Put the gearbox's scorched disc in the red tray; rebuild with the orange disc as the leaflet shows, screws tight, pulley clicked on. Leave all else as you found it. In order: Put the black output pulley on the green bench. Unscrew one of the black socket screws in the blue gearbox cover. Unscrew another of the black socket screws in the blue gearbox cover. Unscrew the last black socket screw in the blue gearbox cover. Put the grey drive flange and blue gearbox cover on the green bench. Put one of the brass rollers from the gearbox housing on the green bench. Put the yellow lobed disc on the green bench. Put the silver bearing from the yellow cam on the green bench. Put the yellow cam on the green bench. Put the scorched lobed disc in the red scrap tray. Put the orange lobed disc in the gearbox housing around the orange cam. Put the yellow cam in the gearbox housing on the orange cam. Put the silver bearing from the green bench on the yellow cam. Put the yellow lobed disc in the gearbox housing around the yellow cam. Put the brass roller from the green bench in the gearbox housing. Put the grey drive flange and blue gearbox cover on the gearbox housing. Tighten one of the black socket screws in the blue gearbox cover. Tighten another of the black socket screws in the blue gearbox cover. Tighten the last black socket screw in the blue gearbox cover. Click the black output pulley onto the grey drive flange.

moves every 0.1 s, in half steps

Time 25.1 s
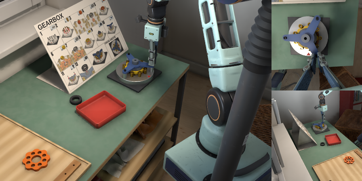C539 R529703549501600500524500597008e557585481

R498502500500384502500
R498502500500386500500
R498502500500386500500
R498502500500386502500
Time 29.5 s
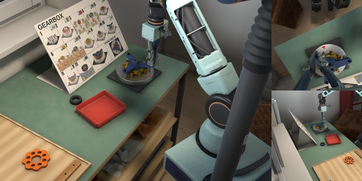C539 R528704549500600500435500424008e529590472

hold
hold
R500500500500478500500
R500500500500432500500
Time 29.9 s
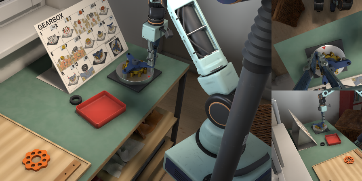C539 R528704549500600500446500416008e529590472

R500498500500398500500
R500498500500386500500
R502498500500386500500
R502498500500386500500
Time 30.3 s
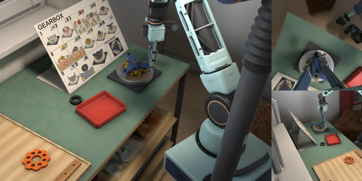C539 R528704549501600500529500404008e536587474

R502498502500386502500
R502498502500386502500
R500498502502386500500
R500498502502386500500
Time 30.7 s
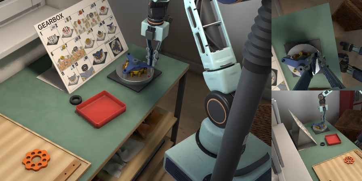C539 R528704549500600500586500450008e543586476

R500498502500384500500
R500498502500386502500
R500498502502386502500
R500498502502386500500
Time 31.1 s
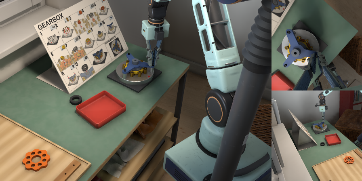C539 R529704549500600500589500545008e550585478

R498498502500388500500
R498498502500386500500
R498498502500384502500
R498498502500386502500
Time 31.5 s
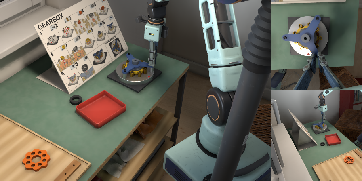C539 R529704549500600500534500594008e556585481

R498498500500384502500
R498498500502384502500
R498498500500386502500
R498500500500386500500
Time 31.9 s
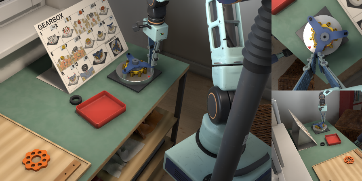C539 R529704549500600500450500587008e563586484

R498500498500384500500
R498500498500386502500
R500500498500408502500
R500500498500454500500
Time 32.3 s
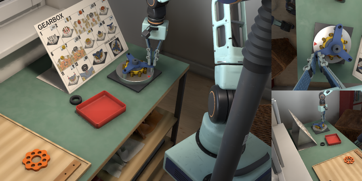C539 R528704550500600501402500520008e569587486

R500500498498486500500
hold
hold
R500500498500502500515
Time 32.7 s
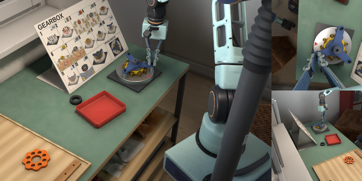C539 R528704550500600500402500518009e569588486

R500500498500502500506
hold
R500500500500500500500
hold
hold
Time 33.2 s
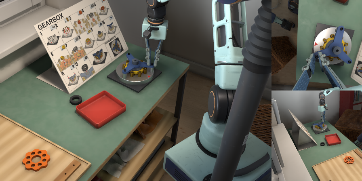C539 R528704549500600500402500518014e569588486

R500500500500518500500
R500500500500562500500
R500500500500600500500
R500498500500612500500
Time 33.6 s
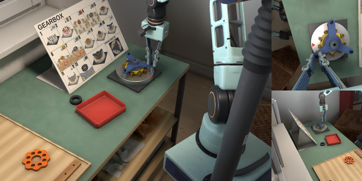C539 R528704549500600500418500557014e566586485

R500500500500614500500
R500500500500614500500
R500500500500616500500
R500500502500614500500
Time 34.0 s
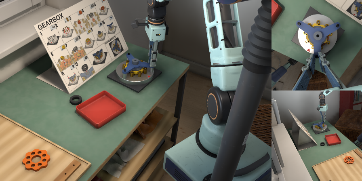C539 R528704549500600500491500600014e560585482

R500500502498614500500
R500500500498616500500
R500500500500616500500
R498500500500612500500
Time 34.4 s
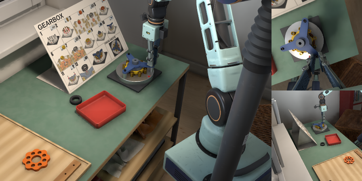C539 R528704549500600500571500571014e553585480

R500500500498614500500
R500500500498614500500
R500500500500614498500
R500502500500614498500
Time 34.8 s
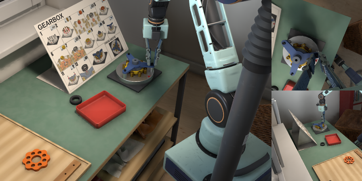C539 R528703549500600500600500491014e546585477

R500502500500614500500
R500500500500612500500
R500500498500614500500
R500500500498614500500
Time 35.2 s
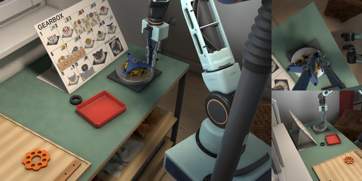C539 R528704549500600500558500419014e540586475

R500500500498616500500
R500500502500614500500
R500500500500612500500
R500502500500614500500
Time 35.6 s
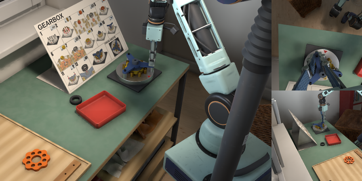C539 R529704549500600500474500403014e533589473

R498502500500596500500
R500500500500550500500
R502500500500514500485
R500500500
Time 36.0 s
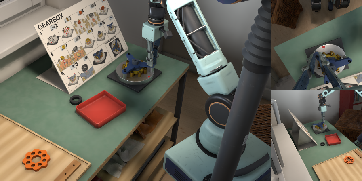C539 R528704549500600500435500424014e529590472

hold
hold
R500498500500482500500
R500498500500438500500
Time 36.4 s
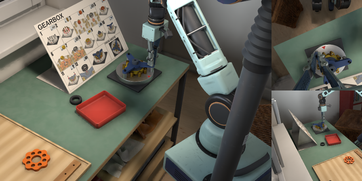C539 R528704549500600500439500421008e530590472

R500498500500400500500
R500498500500386500500
R500498500502386500500
R500498500502384500500
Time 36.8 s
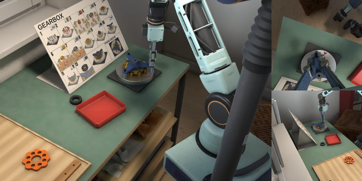C539 R528704549500600500516500401008e536587474

R500498500500386500500
R500498502500386502500
R500498502500386502500
R500498502500386500500
